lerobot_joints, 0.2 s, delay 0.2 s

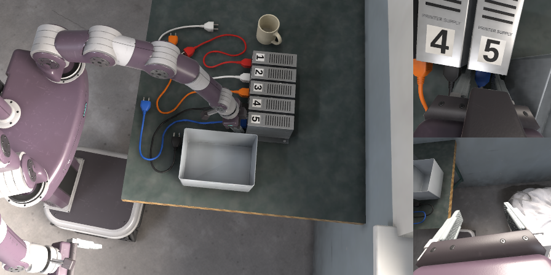R joints 67 -7 43 128 90 41 17, 296 -366 306, 68 7 -73, 17 -98 7, 94. L joints 2 74 15 59 -5 11 8, 621 216 45, 35 3 -94, 9 -100 0, 47. Torso joints 884. Base. Camera 608 -397 1675, -6 31 -95, 98 19 0
{"right_j1.pos": 66.8, "right_j2.pos": -6.6, "right_j3.pos": 43.1, "right_j4.pos": 128.2, "right_j5.pos": 90.3, "right_j6.pos": 40.6, "right_j7.pos": 17.1, "right_grip.pos": 100, "left_j1.pos": 2.4, "left_j2.pos": 74.1, "left_j3.pos": 15.1, "left_j4.pos": 59.4, "left_j5.pos": -5.4, "left_j6.pos": 11.0, "left_j7.pos": 8.0, "left_grip.pos": 50, "t1.pos": 884.2, "forward.pos": 0.0, "left.pos": 0.0, "turn_left.pos": 0.0}

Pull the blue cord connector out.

{"right_j1.pos": 66.7, "right_j2.pos": -6.6, "right_j3.pos": 43.1, "right_j4.pos": 128.1, "right_j5.pos": 90.4, "right_j6.pos": 40.6, "right_j7.pos": 17.1, "right_grip.pos": 100, "left_j1.pos": 2.5, "left_j2.pos": 74.2, "left_j3.pos": 15.1, "left_j4.pos": 59.2, "left_j5.pos": -5.4, "left_j6.pos": 11.1, "left_j7.pos": 7.8, "left_grip.pos": 8, "t1.pos": 884.2, "forward.pos": -0.1, "left.pos": -0.1, "turn_left.pos": 0.0}
